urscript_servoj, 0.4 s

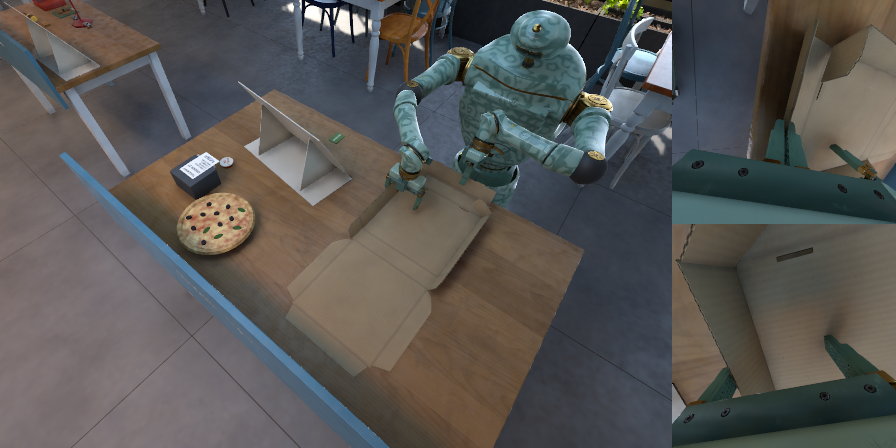R joints 111 10 -94 52 127 -110 76, 682 -107 17, 0 -4 -100, -2 100 -4, 107. L joints 113 19 -91 119 108 -115 48, 503 29 47, 41 2 -91, 91 0 41, 2. Torso joints 145. Base. Camera 1437 219 924, -46 -38 -80, -64 77 0
servoj([1.9380, 0.1803, -1.6343, 0.9105, 2.2213, -1.9124, 1.3292]) # right
rq_move(7) # right
servoj([1.9701, 0.3246, -1.5821, 2.0747, 1.8879, -2.0136, 0.8405]) # left
rq_move(250) # left
set_torso([0.145])
set_base([0.000, 0.000, 0.0000])

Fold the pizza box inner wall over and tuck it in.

servoj([1.9301, 0.1622, -1.6480, 0.8918, 2.2128, -1.9187, 1.3319]) # right
rq_move(5) # right
servoj([1.9916, 0.3150, -1.5062, 1.8088, 2.1844, -2.0119, 0.6003]) # left
rq_move(255) # left
set_base([0.000, 0.000, -0.0002])
